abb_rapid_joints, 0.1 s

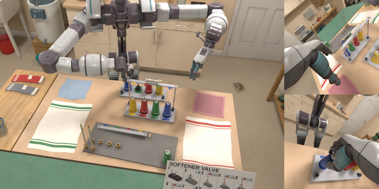R joints 86 38 -93 128 105 -67 -61, 323 11 124, -2 0 -100, -81 59 1, 34, tips 21 31 153, 34 86 155, 9 86 155. L joints 98 90 -78 115 104 -62 -16, 539 445 329, 0 0 -100, -77 64 0, 110, tips 21 7 153, 33 -120 157, 9 -125 155. Torso joints 549. Base. Camera 1786 -71 1372, -71 9 -69, 12 99 1
T_ROB_R: MoveAbsJ [85.7,38.4,-93.1,127.9,105.2,-67.1,-60.7], vmax, fine, tool0;
T_ROB_R: g_MoveTo 34.2;
T_ROB_R: Set_thumb [21.5,31.0,153.4];
T_ROB_R: Set_index [33.8,85.7,154.7];
T_ROB_R: Set_middle [9.3,85.5,154.6];
T_ROB_L: MoveAbsJ [98.1,90.1,-78.1,115.2,103.6,-62.2,-16.2], vmax, fine, tool0;
T_ROB_L: g_MoveTo 109.6;
T_ROB_L: Set_thumb [21.5,7.4,153.4];
T_ROB_L: Set_index [33.3,-120.0,156.6];
T_ROB_L: Set_middle [8.8,-125.2,154.7];
Set_torso [549.4];
Set_base [0.0,0.0,0.0];

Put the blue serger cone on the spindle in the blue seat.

T_ROB_R: MoveAbsJ [87.2,38.4,-91.3,128.8,107.4,-68.2,-59.5], vmax, fine, tool0;
T_ROB_R: Set_thumb [22.1,30.9,153.3];
T_ROB_R: Set_index [33.6,86.3,154.6];
T_ROB_R: Set_middle [9.3,86.2,154.4];
T_ROB_L: MoveAbsJ [96.4,84.2,-78.3,112.2,100.2,-60.4,-13.5], vmax, fine, tool0;
T_ROB_L: g_MoveTo 93.7;
T_ROB_L: Set_thumb [21.5,-3.1,153.3];
T_ROB_L: Set_index [33.3,-116.1,155.0];
T_ROB_L: Set_middle [8.8,-114.2,154.7];
Set_base [0.2,0.0,0.0];
